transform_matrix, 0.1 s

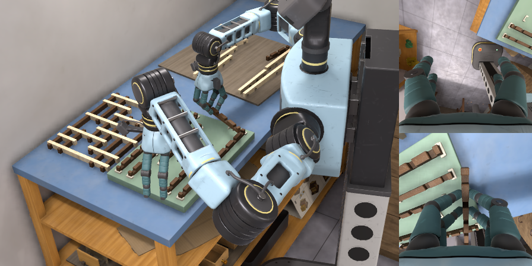R 377 -230 878, 0 0 -100, -67 -74 0, 6, tips 18 -11 131, 19 11 131, -19 11 131, -19 -11 131. L 342 329 1086, 0 0 -100, 0 -100 0, 112, tips 19 65 131, 19 -65 131, -19 -65 131, -19 65 131. Base. Camera -12 1232 1911, 23 -77 -60, -97 -24 -6
right matrix: 0.744 -0.668 0.000 0.377 -0.668 -0.744 0.002 -0.230 -0.001 -0.001 -1.000 0.878; gripper: 0.006; thumb: 0.018 -0.011 0.131; index: 0.019 0.011 0.131; middle: -0.019 0.011 0.131; ring: -0.019 -0.011 0.131
left matrix: 1.000 0.000 -0.002 0.342 0.000 -1.000 0.001 0.329 -0.002 -0.001 -1.000 1.086; gripper: 0.112; thumb: 0.019 0.065 0.131; index: 0.019 -0.065 0.131; middle: -0.019 -0.065 0.131; ring: -0.019 0.065 0.131
base: 0.000 0.000 0.000

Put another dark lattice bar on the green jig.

right matrix: 0.575 -0.818 -0.003 0.382 -0.818 -0.575 0.004 -0.190 -0.005 0.000 -1.000 0.877; gripper: 0.000; thumb: 0.018 0.001 0.125; index: 0.019 -0.008 0.122; middle: -0.019 -0.007 0.122; ring: -0.019 0.007 0.122
left matrix: 1.000 0.000 -0.002 0.342 0.000 -1.000 0.000 0.329 -0.002 0.000 -1.000 1.086
